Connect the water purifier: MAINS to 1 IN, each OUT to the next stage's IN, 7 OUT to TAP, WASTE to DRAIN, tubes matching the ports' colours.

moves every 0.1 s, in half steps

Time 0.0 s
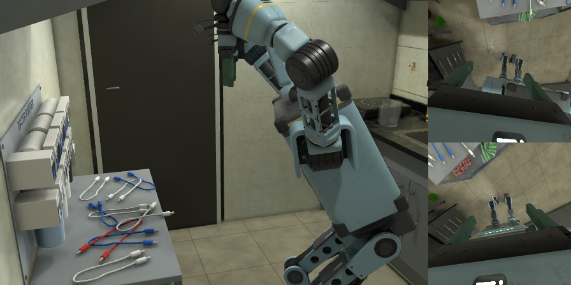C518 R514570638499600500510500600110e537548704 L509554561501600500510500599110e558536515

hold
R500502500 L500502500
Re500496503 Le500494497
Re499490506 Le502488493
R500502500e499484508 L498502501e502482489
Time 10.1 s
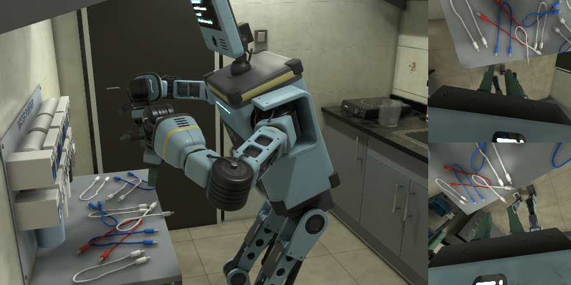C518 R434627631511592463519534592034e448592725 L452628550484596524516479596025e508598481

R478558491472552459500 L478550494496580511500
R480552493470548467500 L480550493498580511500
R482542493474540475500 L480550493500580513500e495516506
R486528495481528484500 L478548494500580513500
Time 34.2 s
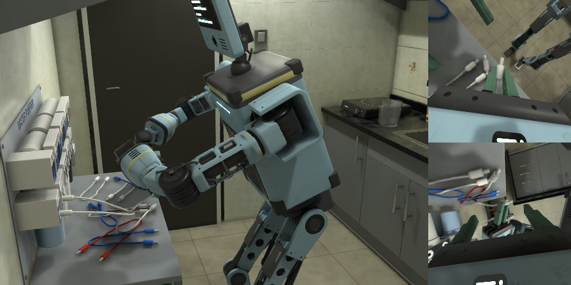C518 R437658630523542412597500525100e469617738 L444665614531586540580499440014e475621532

L456418508504434492500
L452414506502430493500
L451412502502428493500
L450412497501430494500
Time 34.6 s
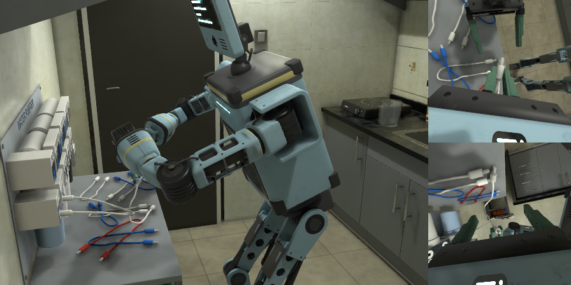C518 R437658630523542412597500525100e469617738 L434646614511584552599495488014e474615526

L453410490498430494500
L454408485496428495500
L456410478494428495500e488436487
L458410471495426494500
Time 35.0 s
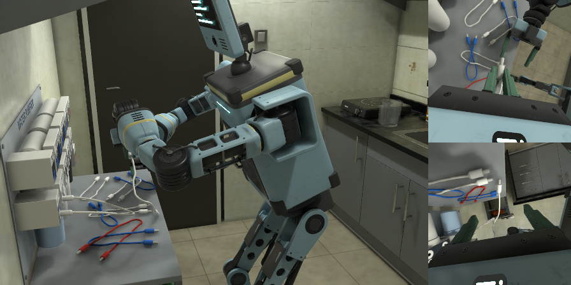C518 R437658630523542412597500525100e469617738 L424626611486586548591492541014e472604522

L461410464495424494500
L465414456498422494500
L469420448501424494500
L472426436501424494500
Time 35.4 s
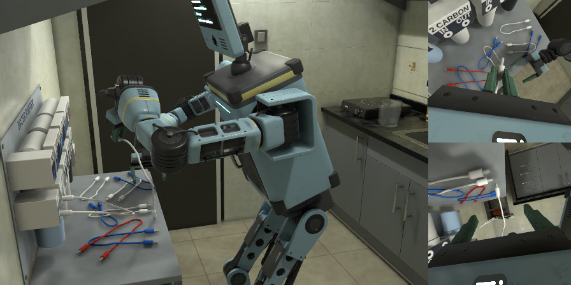C518 R437658630523542412597500525100e469617738 L416608600466588533553489584014e470591520

L476438428501426494500
L481452424501432494500e508456481
R503498500 L484466422502438496500e512466476
R508494497 L488482427503446498500
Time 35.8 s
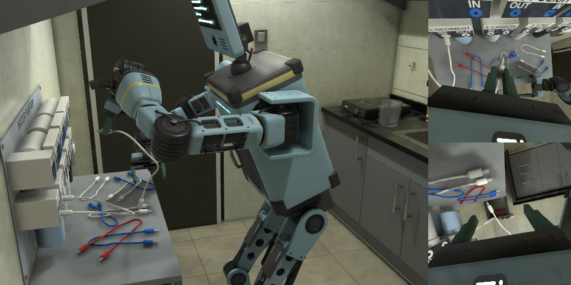C518 R437658630523542412597500525100e469616738 L412598584456589514506487599014e472581516

R511490492500498500500 L492502436502454499500
R512484483 L494520442502462499500
R505484474500496500500 L494532449502472499500
R490490463500494500500 L496540458502480499500
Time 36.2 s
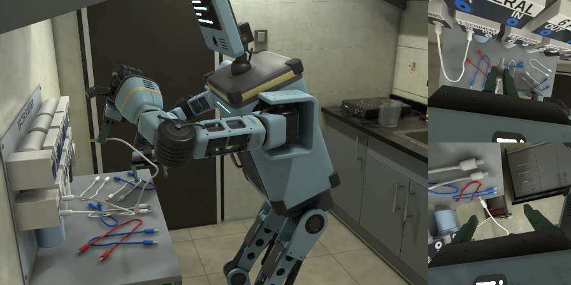C518 R439655625525542413596500528100e468616737 L411603572455589504481486597014e475583511

R466502458500494500500 L496544468500486500500
R442514453500494500500 L497546482500492500500
R429522456500494500500 L500540493500496500500
R432524463500494500500e456520435 L500534497
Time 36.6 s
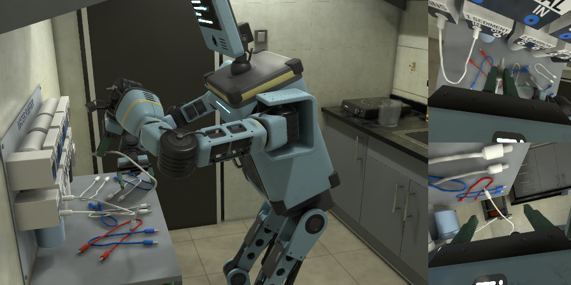C518 R426658616529542414595500532100e459623724 L411612568454589501475486596014e477589508

R448520474 L500526500
R464514482 L500518500
R480506490501500502500 L500508500
R492502496 L501504502
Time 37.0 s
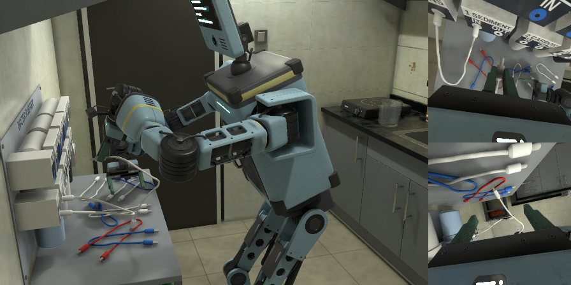C518 R419661612530542415594500533100e454625716 L411615568454589501475486596014e477591507

R500502500500500500500
hold
hold
R501502492504492502460
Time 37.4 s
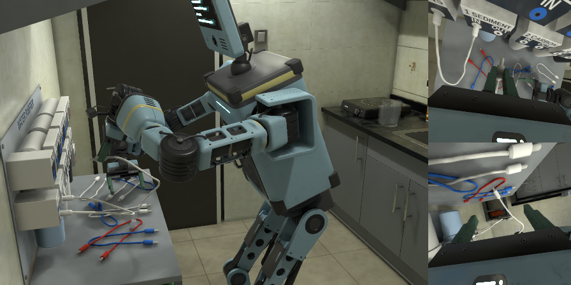C518 R420661612531543415594500534099e454625716 L411615568454589501475486596014e477591508

R504508479509484506460
R509512458514470512460
R512520446519458516460
R512522433523446520500
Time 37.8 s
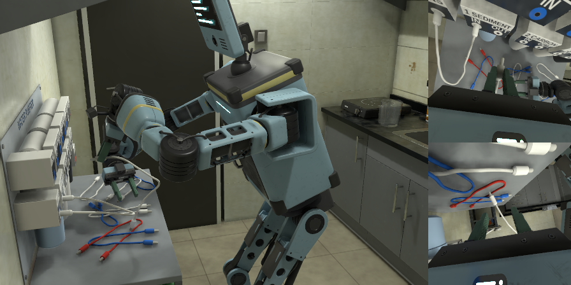C518 R422664603546555431582503557042e446624703 L411615568455589501475486596014e477591508

R515526426525440526500
R515528426522442529500
R515530434518448527500
R518534444513460520500
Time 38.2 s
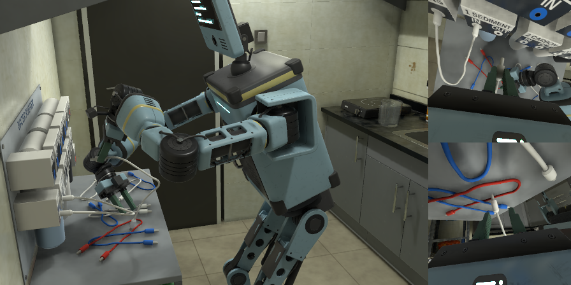C518 R425671587556574462551505586038e438619673 L411615568455589501475486596014e477591508

R520536457508474514500e502492429
R524536472504486509500e504502462 Le500492497
R520530483e506510485
R514520492e506510495
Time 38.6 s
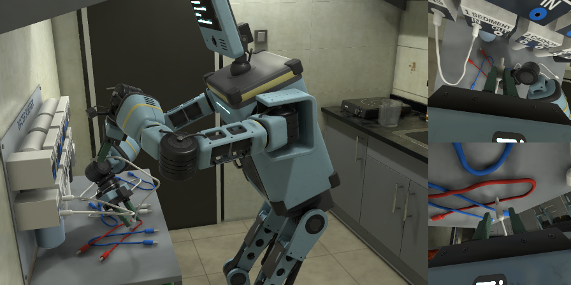C518 R430678582555578470542505590038e439619663 L411615568454589501475486596014e477590507

R508512497 L500500500
R503504498
hold
hold
R500500500500500500462
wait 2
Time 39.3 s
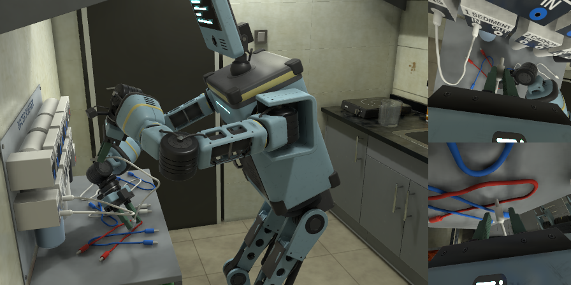C518 R430679581555578470543505590038e440620662 L411615568455589501475486596014e477590507

hold
hold
hold
hold
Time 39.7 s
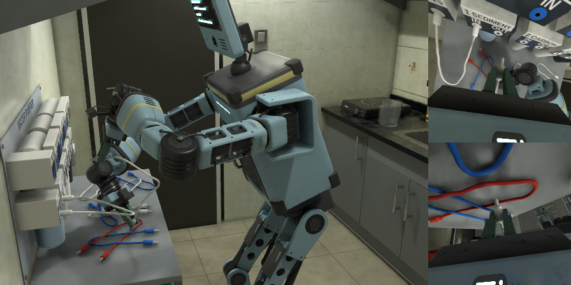C518 R430679581555578470543505590014e440620662 L411615568455589501475486596014e477590507

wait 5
R500498500
R500492500
R500484500 L499500498
R498468507498500501500 L496506495504500502500
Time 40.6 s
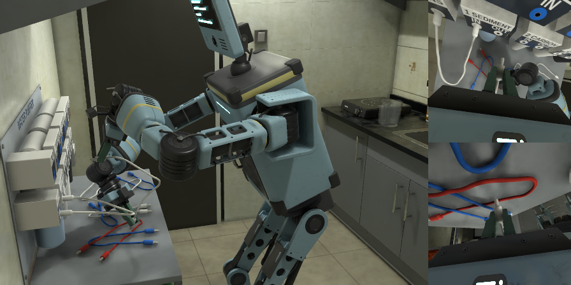C518 R430677581555578469543505590014e439619663 L411615568454589501475486596014e477590507

R495452514501498504500 L492518489510500503500
R487436522502494516500 L481538484515500504500
R478428527503488528500 L470554483519500506500
R460430527502482543500e476434531 L455568484520500507500
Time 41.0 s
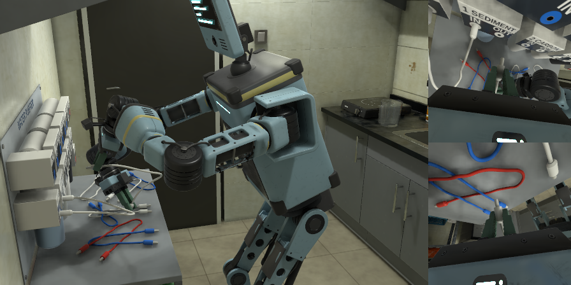C518 R427664586547584472538509592014e436612670 L407623565452587510476475594014e481597503

R446436521502476556500e478428524 L449572486518500507500
R433442510500474563500e483434518 L452560486511498504500
R421446502494472569500e489442518 L459544488505498504500
R416444495490472570500 L471520494
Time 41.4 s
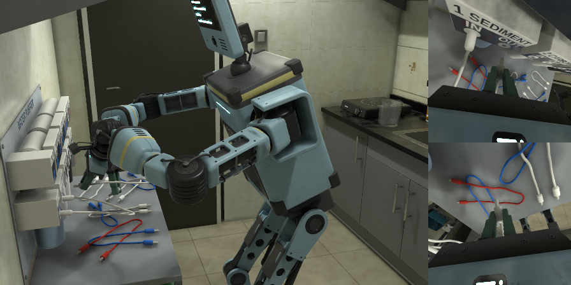C518 R413651588509597477512522597014e432598675 L396636562449584518476466591014e482605504

R416442491484474569500 L483508498
R420446487482476559500 L492504499
R426452485483480548500
R436464485487486532500 L500500500
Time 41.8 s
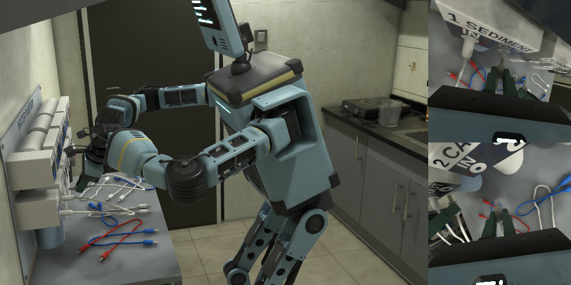C518 R396639586472589464483532593014e432592680 L394637562449584518476466591014e482605505

R450478487492492519500e500492503
R468492491496496508500
R482500493
hold
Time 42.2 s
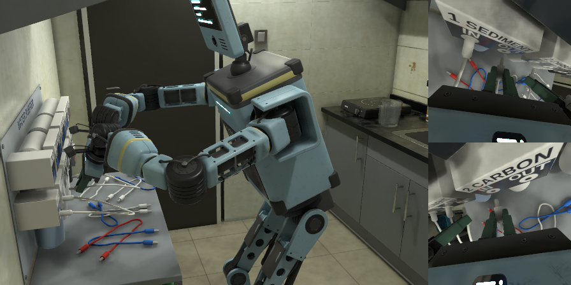C518 R388637584466585459476534591014e431592680 L394637562449584518476466591014e482605505

R497502500
hold
hold
R495500496498502501500 L493500498502502499500
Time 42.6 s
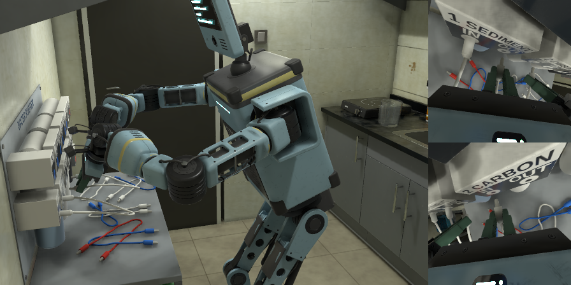C518 R388637584466585459476534591014e431592679 L394637562449584518476466591014e482605505

R487500492500502503500 L486500495
R480500493 L481500494
R475500494 L476500495
R474500492498500501500 L474498495
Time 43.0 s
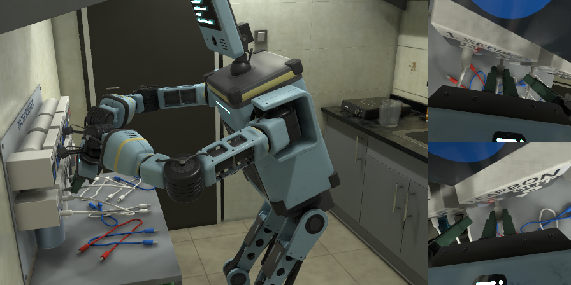C518 R384637582465584459476534591014e431592677 L390637561449584519477466591014e480605507

R472500493498502504500 L472498493498500501500
R467500492 L467500490498498504500
R458500491499502506500 L459500488
R458500491498502507500 L462500489500498507500
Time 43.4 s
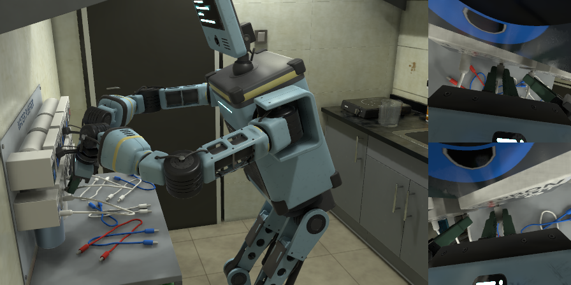C518 R382637581464584460477533591014e432593674 L388637561451585518476467591014e478604510

R454502489 L456500488500498510500
R454502489 L455500486
L456500488
hold
R461500492
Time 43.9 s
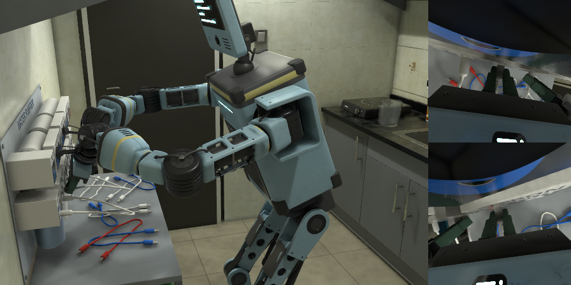C518 R381637581464584460477533591014e432593672 L387637560451585519477467591014e477604511

hold
R467500492 L468500491
R474500495496502505500 L474500492500498507500
R483500498497500502500 L484500495
R493500500498500501500e499492508 L493500498501498504500
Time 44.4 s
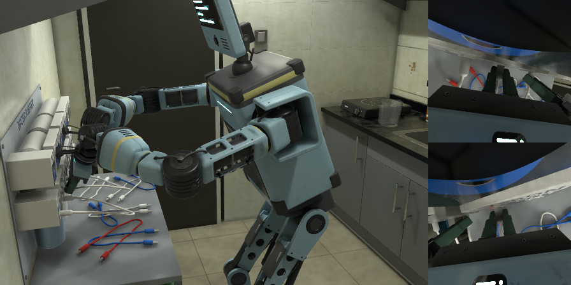C518 R381637581464584459476534591014e431593673 L387637560450585519477466591014e478604510

R498500501 L499498498501500502500
R504498502500500500500 L503498500
L503498500
R504498502
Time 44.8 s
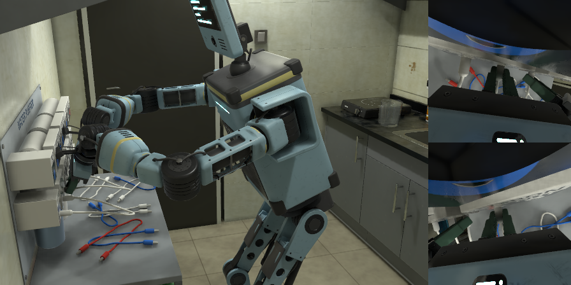C518 R381637581464584459476534591014e431592675 L387637560450584519477466591014e478605509

hold
L506498501
hold
L506498501
R503498500500500500500 L503498500
hold
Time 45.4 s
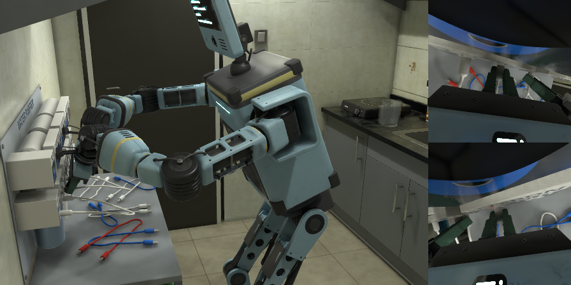C518 R381637581464584459476534591014e431592674 L387637560450584519477466591014e479605509

hold
hold
R500500500 L500498500
hold
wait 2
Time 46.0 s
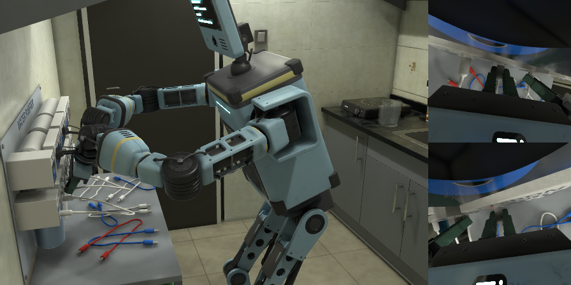C518 R381637581464584459476534591014e431592674 L387637560450584519477466591014e479605509

R500500500500500500511 L500500500500500500512
hold
hold
hold
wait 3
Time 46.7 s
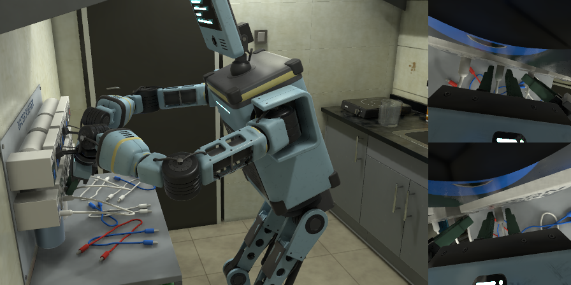C518 R381637581464584459476534591025e431592674 L387637560450584519477466591026e478605509

R504498502 L503498500
R508496504 L507496500
R513486510 L514488499
R519474516499498498500 L522478496
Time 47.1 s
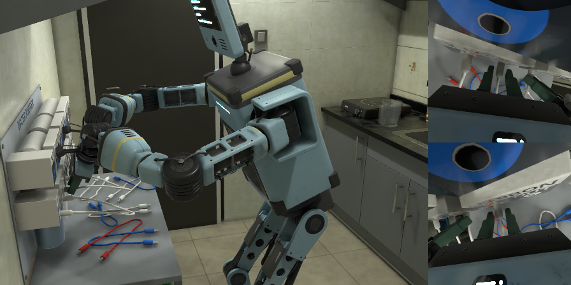C518 R383635582464584459476534591025e431592676 L389635560450584519477466591026e479605508

R533466520502490499500 L537470490504494492500
R549462528503476500500 L557470482510488483500
R566464531504458502500 L575480474518480474500
R578472531505442504500e507488560 L588496467528472464500
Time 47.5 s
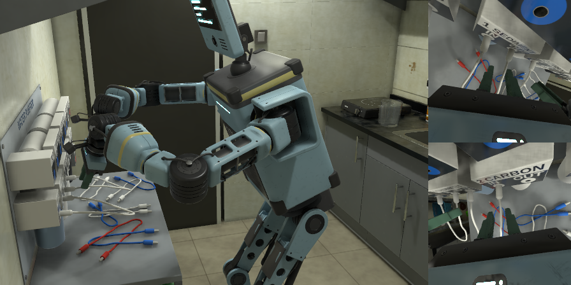C518 R395627588473585454456532584025e432589686 L402630556460589522461461584026e484603502

R587480532507430502500e509490556 L597506462539466458500
R591486532508424504500e510496550 L600512460548464457500
R594486532506420505500 L602514459548464461500e583528438
R592486533505420506500 L599514458547466470500e599526436
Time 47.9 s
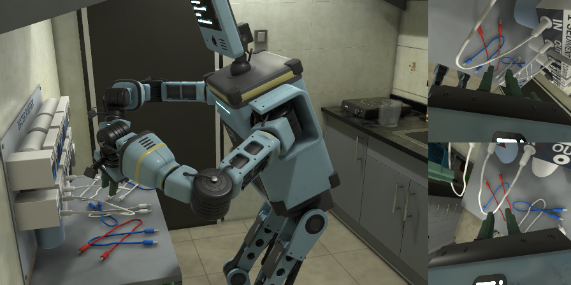C518 R414624596497586450416525548025e434588697 L423632547477587544430454555026e498608490

R592486536503418508500 L602512456540472477500
R592490536502418506500 L607516452531482484500
R580502533500420507500 L600514453517490492500
R560518530500420507500 L588514457508496497500
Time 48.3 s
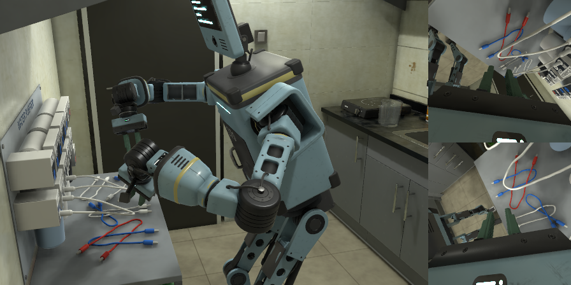C518 R432623603520588456402518492025e435589702 L445635537478580556420452536026e523610477

R538540527499420508500e500522493 L566512465
R517564520498420507500e497530482 L545508476
R502580516498422507500e497538472 L523504488
R492588516495422506500e496542465
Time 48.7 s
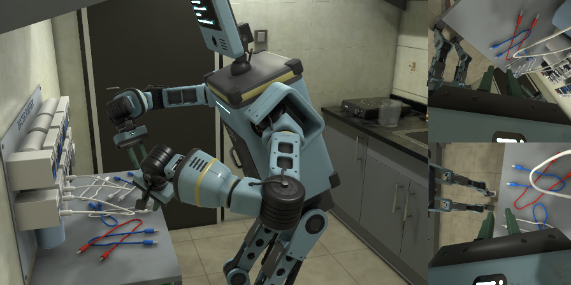C518 R435638608536589472422513438025e435596698 L454636533478579557420452536026e536606473

R488588514492422506500e497538462
R489590516492420506500
R486588515492420506500
R486588515491422504500
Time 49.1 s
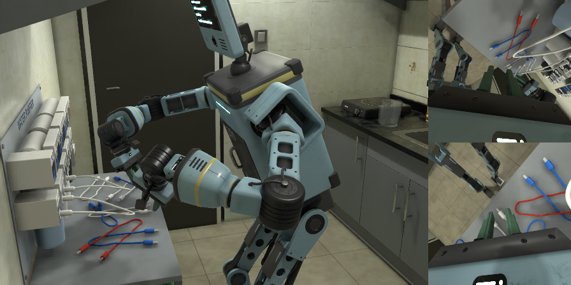C518 R432657611544589492470506405025e434605689 L454636533478579557420452536026e536606473

R486584515490426503500
R487574512492434503500e503520460
R489556508494450502500e502512469
R492536506496468501500e503508480
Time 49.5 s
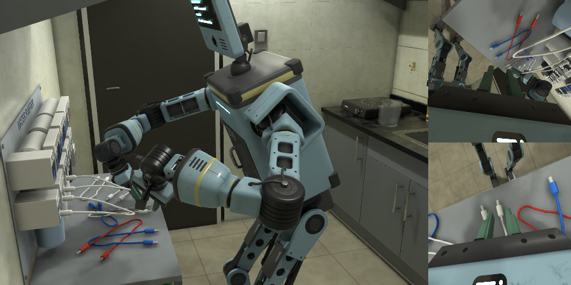C518 R430672613544589507513501401025e435610680 L454636533479579557420452536026e536606473

R496520505498482501500
R498506501
hold
hold
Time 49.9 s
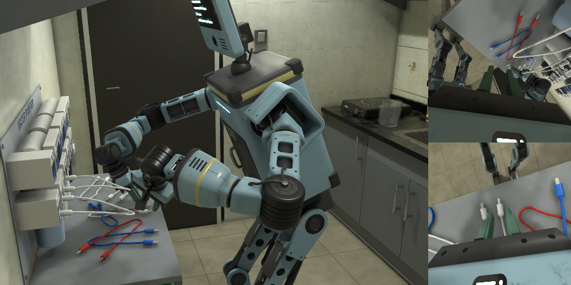C518 R429673614543590509519501402025e435611679 L454636533479579557420452536026e536606473

R500502500498500501500
R506514501498502504500
R511530502499504506500
R514546502499504506500
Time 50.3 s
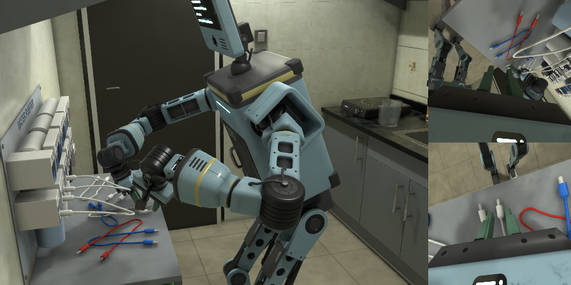C518 R431678614541591507517500401025e436612680 L454636533479579557420452536026e536606473

R514552502499504506500
R510540503498504504500
R503522500
R500510500
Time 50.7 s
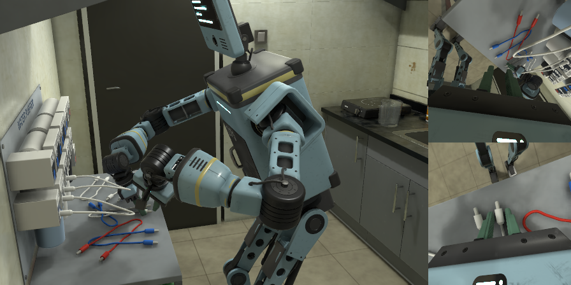C518 R433684614539592506515500401025e437616681 L454636533478579557420452536026e536606473

hold
hold
R500510500500500500500
R500510500500500500475 L500500500500500500540
L499500498500500500540
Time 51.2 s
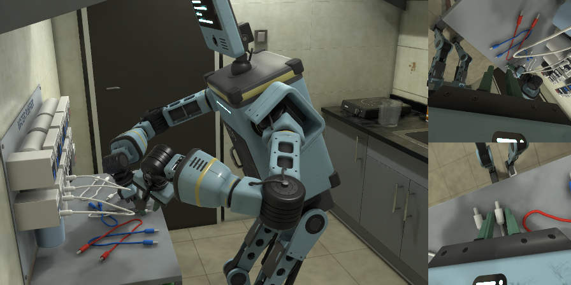C518 R433684614539592506515500401025e437616681 L454636533478579557420452536027e537606473

L499500498500500500540
L497500500500500500540
L498500501500500500540
L498500501500500500529
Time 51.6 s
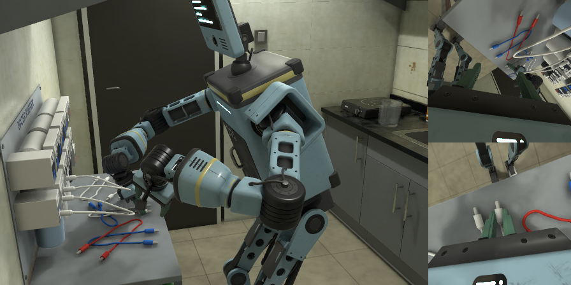C518 R432684614539592506515500401014e437616681 L454636533478579557420452536085e536606473

hold
L499500498
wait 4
R501508502
R502504499500502500500
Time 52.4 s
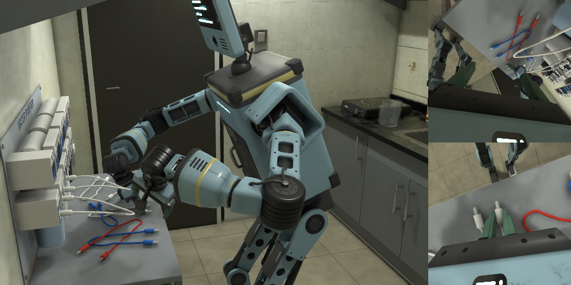C518 R432684614539592506515500401014e437616681 L454637532478579557420452536100e537606473

R503498498500504500500
R505488494502512499500
R506478491500520497500
R505474486500526497500
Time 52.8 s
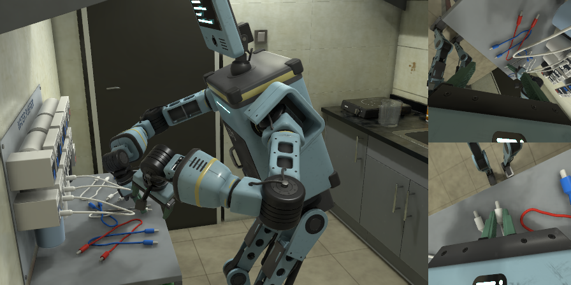C518 R433681612540592502504500400014e437616682 L454636532478579557420452536100e537606473

R507470482501534494500e497490512
R507466480501544494500e498488517
R505460476501552494500e500492523
R503454470500560493500e501494524
